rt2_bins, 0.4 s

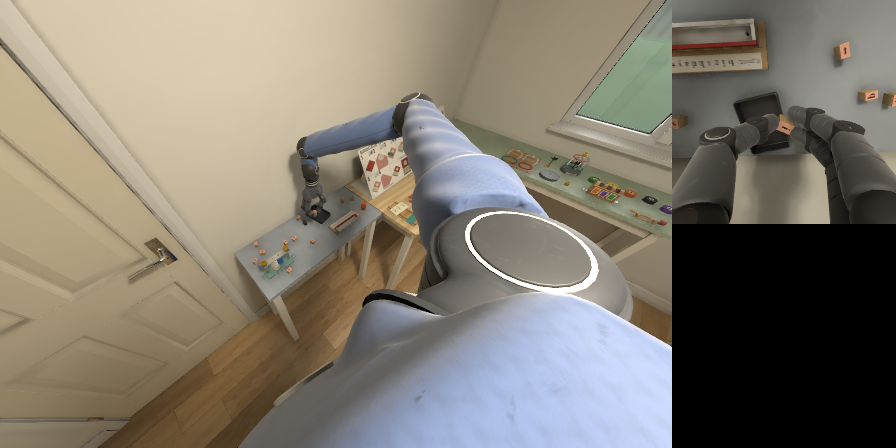R 783 -541 95, -2 0 -100, 11 99 -1, 12, tips 0 -18 176, 15 14 177, -15 19 178. Base. Head -43 49. Camera 115 -63 935, 48 -45 -76, -68 -73 0

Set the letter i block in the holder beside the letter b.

0 100 93 128 124 130 69 255 128 128 128 128 128 128 128 128 128 128 128 128 128 128
